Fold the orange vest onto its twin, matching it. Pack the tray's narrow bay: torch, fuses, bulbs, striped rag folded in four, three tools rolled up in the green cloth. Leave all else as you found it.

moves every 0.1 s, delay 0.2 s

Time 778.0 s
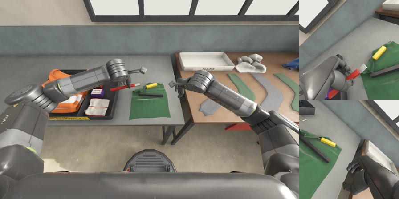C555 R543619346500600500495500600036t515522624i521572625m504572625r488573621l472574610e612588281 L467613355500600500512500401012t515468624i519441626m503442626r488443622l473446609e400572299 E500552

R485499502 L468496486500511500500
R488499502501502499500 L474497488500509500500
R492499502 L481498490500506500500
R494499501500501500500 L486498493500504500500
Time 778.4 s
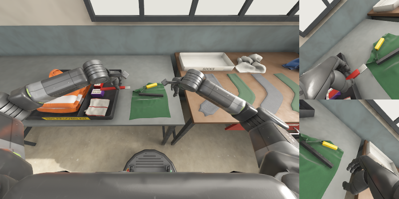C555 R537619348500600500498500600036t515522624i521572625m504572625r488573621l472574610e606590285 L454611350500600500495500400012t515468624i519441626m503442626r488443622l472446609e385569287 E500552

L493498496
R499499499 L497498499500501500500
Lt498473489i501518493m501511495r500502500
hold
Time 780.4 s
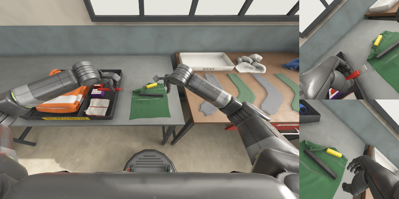C555 R525620358500600500488500599042t515518624i521575625m504575625r488576621l473578610e594591294 L449611348501600500489500401012t513468624i522442625m504441626r487443622l472446609e380567280 E500552

R472506528500490500500
R472509527500490501500
R477510524501491501500 Lt503473489i498515494
R482511519501493500500
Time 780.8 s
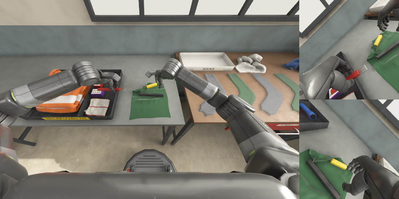C555 R514622368500600499476501597042t515518624i521575625m504575625r488576621l473578610e586589300 L449611348501600500489500401012t513468624i522442625m504441626r487443621l472446609e380567280 E500552

R488510515501494500500 L501498499
R492507510
R496503505501498501500
hold
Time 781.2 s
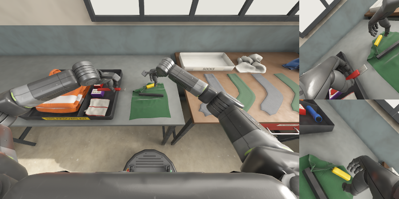C555 R507627376500600500466500594042t515518624i521575625m504575625r488576621l473578610e576588303 L449611348501600500489500401012t514468624i521442625m504441626r487443621l472446609e380567280 E500552

hold
R501499498500500500500
hold
R501501499t500501500r500496500l500496500
R500503499t501512498i500494499m500498499
R500507499500499500500t500503500i500498500m500498500r500499500l499500500
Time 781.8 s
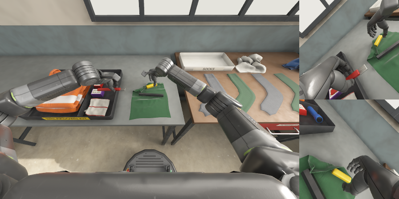C555 R507627377500600500466500594042t515518624i521575625m504575625r488576621l473578610e576588303 L449611348501600500489500401012t514468624i521442625m504441626r487443621l472446609e380567280 E500552

R500510499t501508499i500496500m500498500r500499500l500499500 Lt503473490m501513493r501500500
R500510499500499500500t502520495i500489498m500494499
R500508499500499500500t500499500i500499500m500500501
R501505499t499490502i500504501m500500501
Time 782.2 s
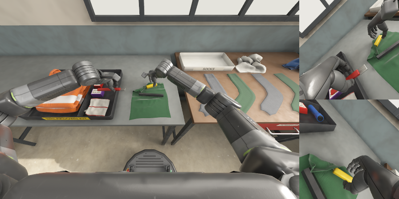C555 R506631377500600500465500594030t515527623i521571625m504573625r488573621l473575610e575590303 L449611348501600500489500401012t514469624i521442625m505441626r487443621l472446609e380567280 E500552

hold
R501500499
Lt504472489m500514492
hold
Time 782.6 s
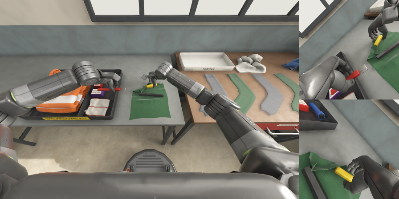C555 R506633377500600500464500593034t515523624i521572626m504572625r488572621l473574610e575590302 L449611348501600500489500401012t515469624i521442625m505441626r488443621l472446609e380567280 E500552

hold
R501500499
R501502499
R501503500
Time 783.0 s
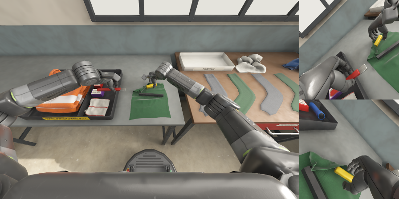C555 R506633377500600500464500593035t515522624i521572626m504572625r488572621l473574610e575590302 L449611348501600500489500401012t516469624i521442625m505442625r488444621l472446609e380567280 E500552

R500503500
R500503499 Lt502472489r500499501
R501503499
hold
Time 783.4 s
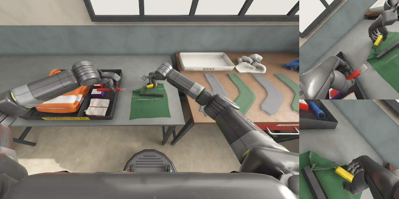C555 R506634377500600500464500593035t515522624i521572626m504572625r488572621l473574610e575591302 L449611348501600500489500401012t516469624i521442625m505442625r488444621l472446609e380567280 E500552

hold
R501499499 Lm500512494r500502500
hold
hold
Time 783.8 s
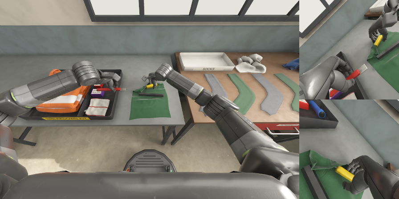C555 R506635377500600500464500593035t515522624i521572626m504572625r488572621l473574610e575591302 L449611348501600500489500401012t516469624i521442625m504442625r488443622l472446609e380567280 E500552

Rt500506500i500494500m500495500r500496500l500496500
hold
Rt500506500i500494500m500495500r500495500l500496500
Rt500505500i500494500m500495500r500496500l500495500
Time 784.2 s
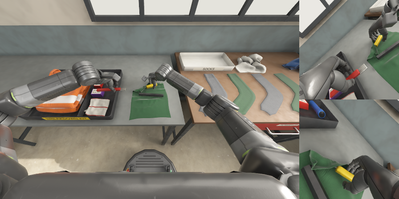C555 R506635377500600500464500593027t515526624i521568626m504568625r488569621l473571610e575591302 L449611348501600500489500401012t516469624i521442625m504442625r488443622l472446609e380567280 E500552

Rt500504500i500494500m500495500r500496500l500495500
Rt500504500i500494500m500495500r500496500l500494500
Rt500499500i500499500m500494500r500496500l500494500 Lr500502499
Rt501506498i500496498m500499499r500492500l500493500
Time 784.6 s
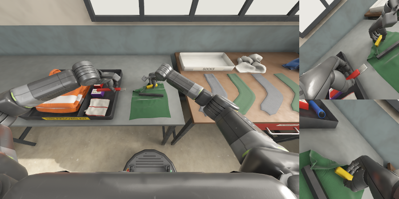C555 R506635377500600500464500593018t515529625i521562626m504563626r488564621l473565610e575591302 L449611348501600500489500401012t516469624i521442625m504442625r488443622l472446609e380567280 E500552

Rt501515495i500492497m500498498
Rt502523492i499489496m500497497r500496500
Rt501523492i499488496m500496498r500497499
Rr500496498
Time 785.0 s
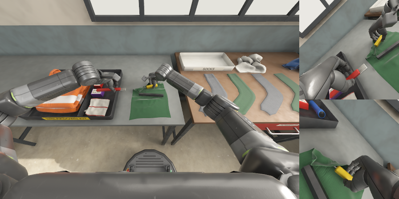C555 R506635377500600500464500593017t516530624i521562626m504561625r487559622l472558610e575591302 L449611348501600500489500401012t516469624i521442625m504442625r488444622l472446609e380567280 E500552

Rt501521493i500487496
hold
Rt500521493r501497499
hold
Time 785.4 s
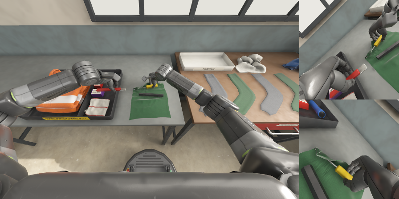C555 R506635377500600500464500593016t516531624i521562626m504561625r487559622l472558610e575591302 L449611348501600500489500401012t516469624i521442625m504442625r488444622l472446609e380567280 E500552

hold
hold
Lt501472489
R501497499
